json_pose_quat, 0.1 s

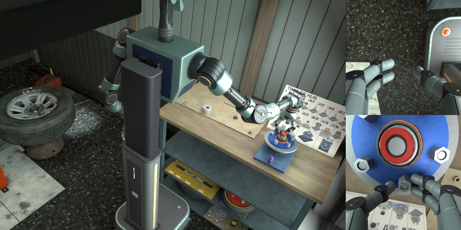R 523 -528 975, 0 0 -100, -29 96 0, 24, tips 0 -21 145, 12 20 147, -12 20 146. L 104 330 659, -2 12 -99, -8 -99 -12, 30, tips 0 24 145, 12 -23 147, -12 -23 147. Base. Camera -889 -731 2028, 64 45 -62, 61 -79 6
{"right": {"position": [0.523, -0.528, 0.975], "rotation": [0.001, -0.144, 0.990, 0.001], "gripper": 0.024, "thumb": [0.000, -0.021, 0.145], "index": [0.012, 0.020, 0.147], "middle": [-0.012, 0.020, 0.146]}, "left": {"position": [0.104, 0.330, 0.659], "rotation": [0.061, -0.997, 0.041, 0.011], "gripper": 0.030, "thumb": [0.000, 0.024, 0.145], "index": [0.012, -0.023, 0.147], "middle": [-0.012, -0.023, 0.147]}, "base": [0.000, 0.000, 0.000]}

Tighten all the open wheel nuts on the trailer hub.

{"right": {"position": [0.522, -0.528, 0.976], "rotation": [0.002, -0.144, 0.990, 0.000], "thumb": [0.000, -0.021, 0.146], "middle": [-0.012, 0.020, 0.147]}, "left": {"thumb": [0.000, 0.024, 0.146]}}
